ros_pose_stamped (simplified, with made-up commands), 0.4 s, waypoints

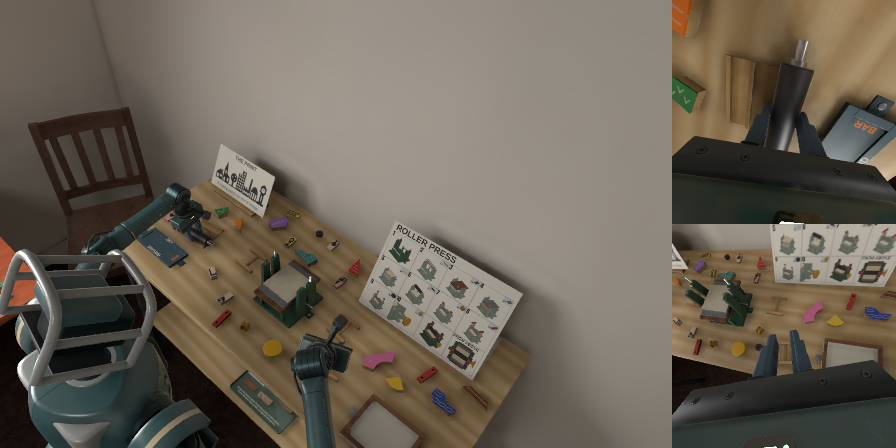R 452 -274 271, 65 25 -71, 36 -93 -1, 18. L 582 480 27, 14 1 -99, -98 -15 -14, 35. Base. Camera -66 -662 1298, 57 44 -69, 65 -76 5
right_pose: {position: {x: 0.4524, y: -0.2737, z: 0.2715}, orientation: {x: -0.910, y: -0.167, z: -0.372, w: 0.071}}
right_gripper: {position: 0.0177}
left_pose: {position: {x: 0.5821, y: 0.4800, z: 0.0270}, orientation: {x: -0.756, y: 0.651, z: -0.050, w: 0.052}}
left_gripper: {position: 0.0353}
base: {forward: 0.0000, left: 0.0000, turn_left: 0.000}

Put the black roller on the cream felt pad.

right_pose: {position: {x: 0.4523, y: -0.2738, z: 0.2715}, orientation: {x: -0.910, y: -0.167, z: -0.372, w: 0.071}}
left_pose: {position: {x: 0.5828, y: 0.4775, z: 0.0633}, orientation: {x: -0.759, y: 0.647, z: -0.052, w: 0.048}}
left_gripper: {position: 0.0000}
base: {forward: 0.0000, left: -0.0003, turn_left: 0.000}
